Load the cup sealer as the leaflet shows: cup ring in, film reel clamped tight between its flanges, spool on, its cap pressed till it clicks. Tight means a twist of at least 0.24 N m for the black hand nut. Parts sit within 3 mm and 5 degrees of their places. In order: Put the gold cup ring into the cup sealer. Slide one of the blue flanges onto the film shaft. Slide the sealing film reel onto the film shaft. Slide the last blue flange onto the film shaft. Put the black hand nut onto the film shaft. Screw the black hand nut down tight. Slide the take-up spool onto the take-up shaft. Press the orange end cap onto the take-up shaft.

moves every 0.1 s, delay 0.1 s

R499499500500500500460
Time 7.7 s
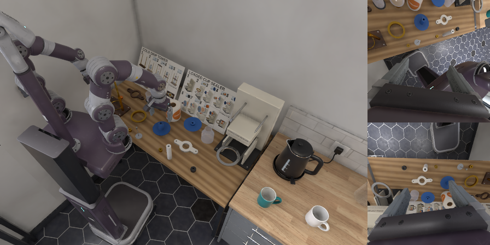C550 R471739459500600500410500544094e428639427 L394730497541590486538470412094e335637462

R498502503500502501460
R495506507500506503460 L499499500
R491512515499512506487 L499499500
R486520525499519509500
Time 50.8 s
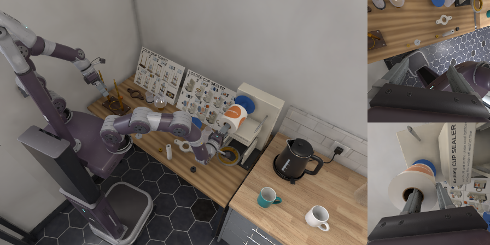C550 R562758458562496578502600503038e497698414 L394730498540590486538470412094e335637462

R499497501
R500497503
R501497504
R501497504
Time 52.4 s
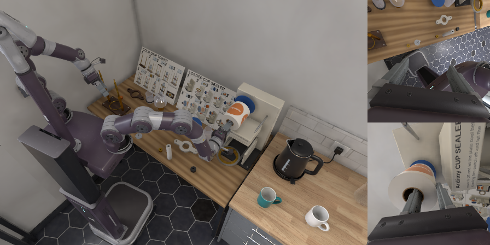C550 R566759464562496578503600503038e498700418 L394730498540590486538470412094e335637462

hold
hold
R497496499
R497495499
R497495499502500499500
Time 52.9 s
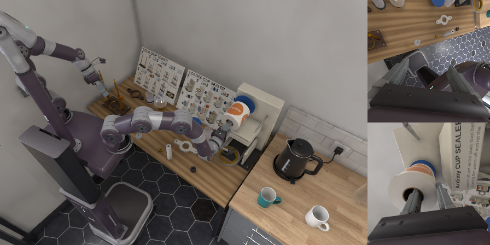C550 R566759464563496578503600503038e498700418 L394730498540590486538470412094e335637462

hold
hold
R498497499502500498510
R498500499500500499507
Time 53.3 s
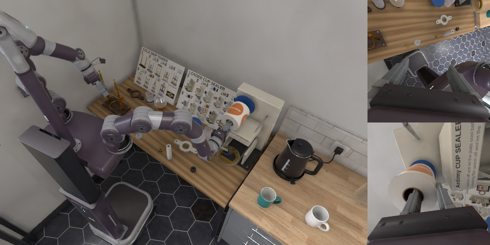C550 R566759463563496578503600503038e498700418 L394730498540590486538470412094e335637462

R498501499
R497501500501500500504
R497504500
R498504499501500499504
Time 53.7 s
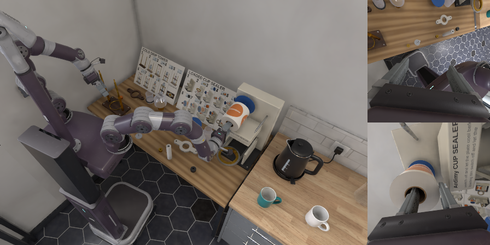C550 R566760463562496578503600503050e498701418 L394730498541590486538470412094e335637462

R497504497
R495503496500500500500
R492501493
R490499489
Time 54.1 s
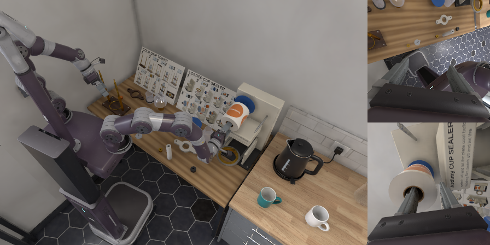C550 R564762462562495578503600503053e498703417 L394730497540590486538470412094e335637462

R488498486
R488496487500500500509
R492492491
R496488497499500501500
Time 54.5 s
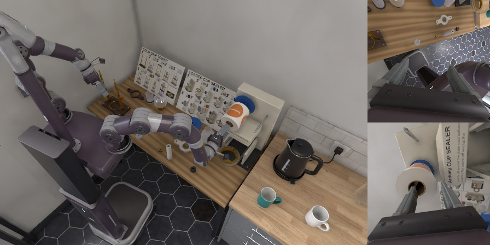C550 R560761457563496578503600503062e497701413 L394730497540590486538470412094e335637462

R498481499498499502500
R499475500497499502500
R499478500
R500485502499500501500
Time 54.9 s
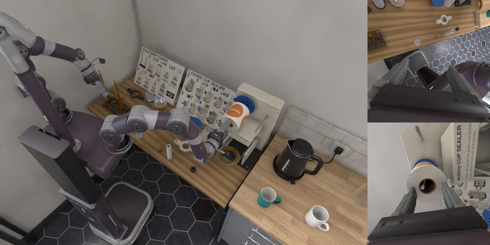C550 R560752456562500578501600500062e494691413 L394730497540590486538470412094e335637462

R503492505
R507495509
R509498512
R510498513
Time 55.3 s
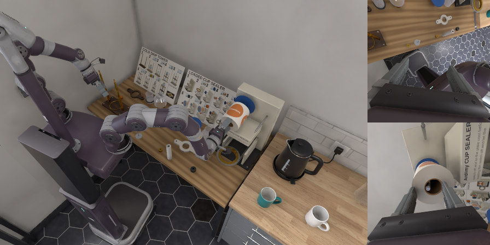C550 R562750459562500578500600500062e494689414 L394730497541590486538470412094e335637462

R509497513
R509498514499500500500
R510500514
R510501514
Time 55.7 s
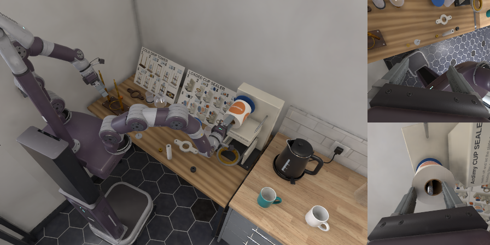C550 R566749463562499579501600500063e495691418 L393730497541590486538470412094e335637462

R510502514
R509503513
R507503510
R505504507
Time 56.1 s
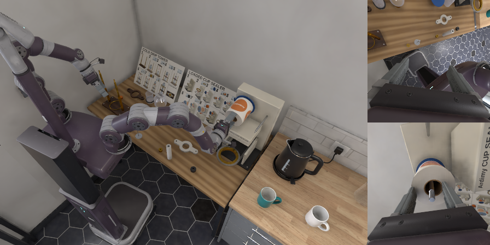C550 R568748467562498579502600501063e495692420 L393730497541590486538470412094e335637462

hold
hold
hold
R499504499
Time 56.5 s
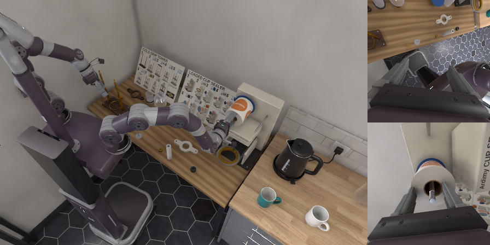C550 R569748467562498579502600501062e496692421 L393730497541590486538470412094e335637462

R492502492
R482500480
R474498470
R475497472
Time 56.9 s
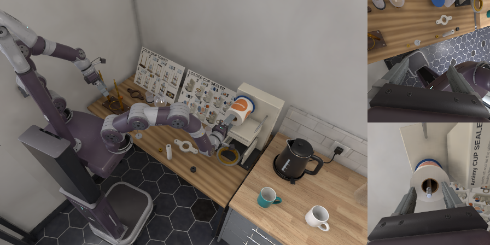C550 R565750462562501578500600499062e495690418 L395731498540590486538470412094e335637462

R483497481
R492499491
hold
hold
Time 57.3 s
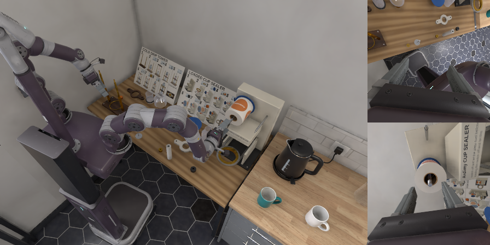C550 R559749454562501578500600499062e492687412 L394730497541590486538470412094e335637462

hold
hold
hold
hold
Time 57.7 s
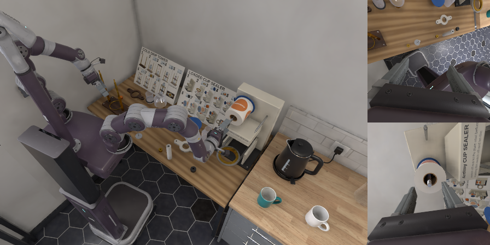C550 R559749455562501578500600499062e492688412 L394730497540590486538470412094e335637462

R498500500
hold
hold
hold
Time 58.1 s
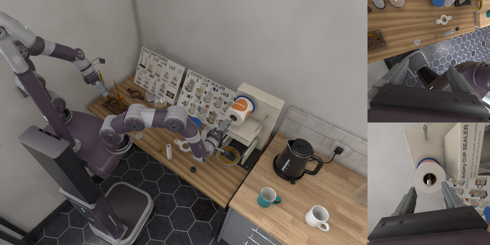C550 R559750455562501578500600499062e492688412 L394730497540590486538470412094e335637462

R494501502498502500500
R488504505495505500500
R481511509490509501500
R476518510485513502500
R480526507480517505500
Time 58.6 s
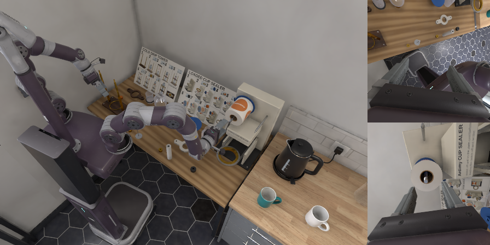C550 R555752456568507573499600491062e491684415 L394730497540590486538470412094e335637462

R488532503478519508500e494487533 Le500499500
R496536502479518512500
R501539504480516517500
R501539514482513522500
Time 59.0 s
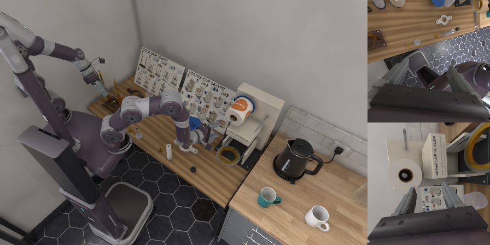C550 R549765458581533548483592465062e488679428 L394730498541590486538470412094e335637462

R499538526486511525500
R492534539491506527500
R486527549494502527500
R481521552496500525500
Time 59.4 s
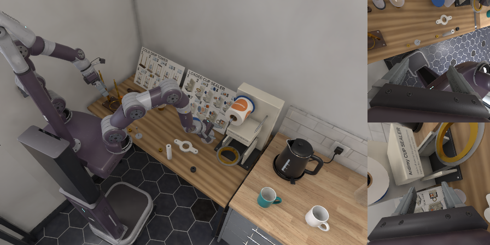C550 R548784471565571527445568453062e485679448 L394730498540590486538470412094e335637462

R477518552496499524500
R473514551495499524500
R470510549494499523500
R465506547491500521500
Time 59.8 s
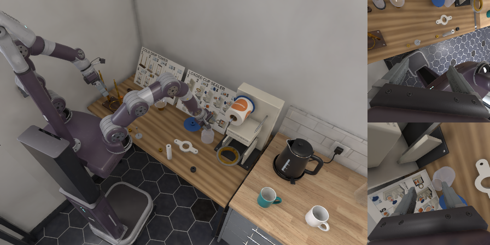C550 R539791491539589523427545449062e483682457 L394730498540590486538470412094e335637462

R460503544489500521500
R459499535489501518500
R461497527490501515500
R471496517493500510500
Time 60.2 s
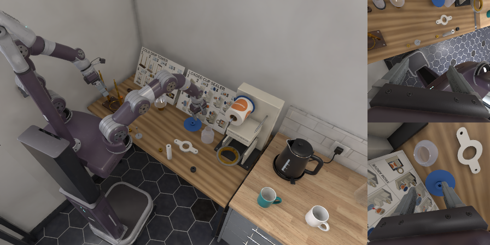C550 R524793509511599508418514445062e479689470 L394730498540590486538470412094e335637462

R481497509495500507500
R491498502
R497499500
hold
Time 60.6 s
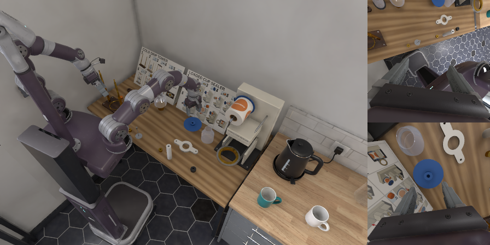C550 R514792515500600500417500445062e476692475 L394730498541590486538470412094e335637462

hold
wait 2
R500499499
hold
R500499499
